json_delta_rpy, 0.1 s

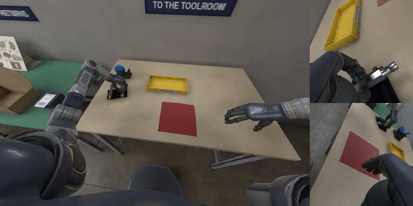R 357 -335 150, 1 6 -100, 18 98 6, 96, tips 15 -12 123, 21 106 124, 4 106 125, -13 107 122, -28 104 102. L 589 324 31, 2 -5 -100, -38 92 -5, 15, tips 15 -32 124, 23 -62 125, 6 -62 125, -10 -40 59, -21 -40 53. Base. Head 9 53. Camera 107 11 569, 60 9 -80, 15 -99 0

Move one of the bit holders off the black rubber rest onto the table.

{"left": {"position": {"x": -0.6, "y": -2.1, "z": 13.9}, "grip": 0.00}}
